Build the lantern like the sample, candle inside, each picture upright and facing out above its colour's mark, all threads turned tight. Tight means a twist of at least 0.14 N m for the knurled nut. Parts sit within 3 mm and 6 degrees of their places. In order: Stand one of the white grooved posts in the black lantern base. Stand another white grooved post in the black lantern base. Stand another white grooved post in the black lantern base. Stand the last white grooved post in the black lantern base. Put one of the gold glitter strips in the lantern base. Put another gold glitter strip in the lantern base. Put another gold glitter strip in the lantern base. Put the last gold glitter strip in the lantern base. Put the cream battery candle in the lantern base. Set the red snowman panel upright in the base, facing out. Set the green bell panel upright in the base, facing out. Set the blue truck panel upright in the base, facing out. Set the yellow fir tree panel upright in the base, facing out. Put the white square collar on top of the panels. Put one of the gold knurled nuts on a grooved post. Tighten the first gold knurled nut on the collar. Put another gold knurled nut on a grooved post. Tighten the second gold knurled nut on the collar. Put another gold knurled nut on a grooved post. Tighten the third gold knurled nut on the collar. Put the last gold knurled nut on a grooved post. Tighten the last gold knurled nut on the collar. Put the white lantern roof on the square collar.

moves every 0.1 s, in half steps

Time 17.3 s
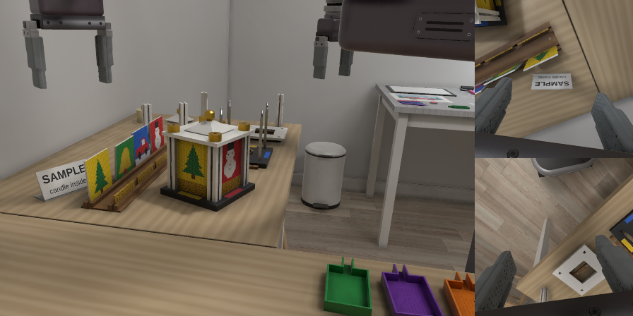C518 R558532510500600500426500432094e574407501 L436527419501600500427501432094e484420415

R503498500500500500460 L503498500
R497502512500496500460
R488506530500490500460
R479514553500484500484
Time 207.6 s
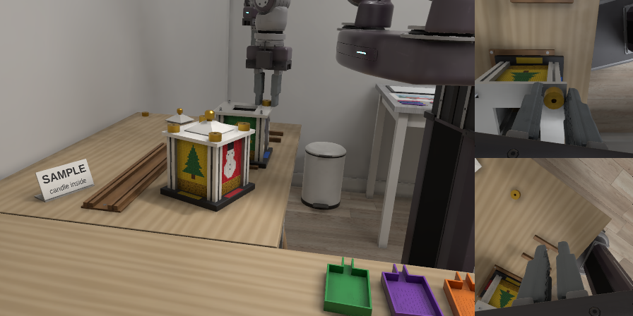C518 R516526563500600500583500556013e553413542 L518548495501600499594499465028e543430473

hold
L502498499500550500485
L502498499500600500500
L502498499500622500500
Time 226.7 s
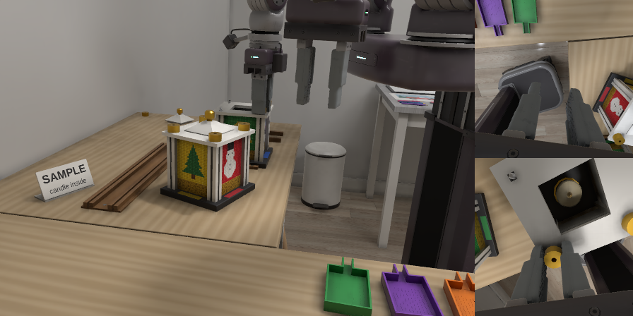C518 R513548474500600500553500585020e541430497 L527527391500600501410500544032e559412414

R501498502500622500500
R501498502500622500500
R501498502500622500500
R501498502500624500500
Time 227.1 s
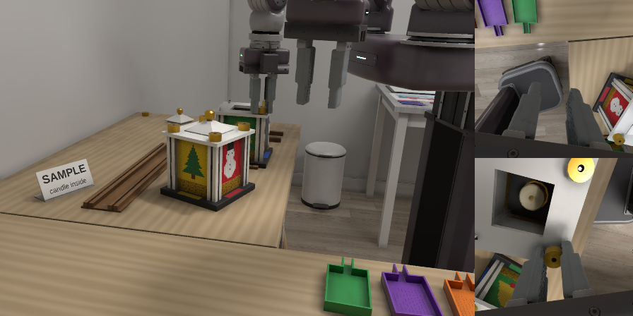C518 R514548474500600500599500512020e541430497 L527527391500600501410500544032e559412414

R501498502499624498500
R501498502499622498500
R501498502500622500500
R501498502500624500500
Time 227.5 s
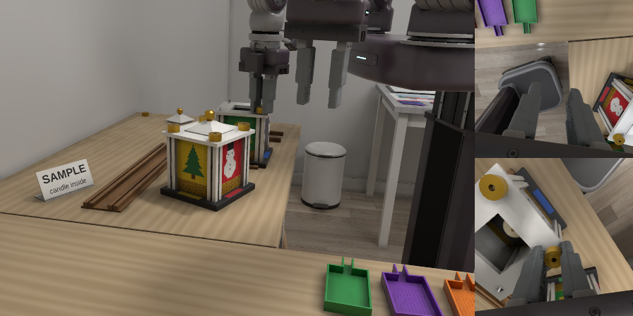C518 R514548474500600500572500430020e541430497 L527527391500600501410500544032e559412414

R500498500500624500500
R501498502499622498500
R501498502500622500500
R500498503500624500500
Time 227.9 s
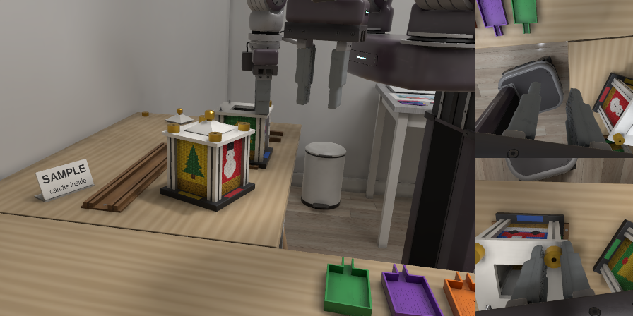C518 R514548474501600500490500400020e540430496 L527527391500600501410500544032e559412414

R500498503500624500500
R501498502500622500500
R501498502500624500504
R501498502500624500500
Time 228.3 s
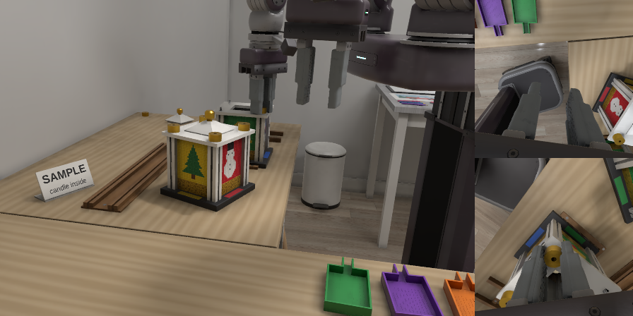C518 R514548474501600500416500445020e540430496 L527527391500600501410500544032e559412414

R501498502500622500500
R501498502500622500500
R501498502500622500500
R501498502500614500500
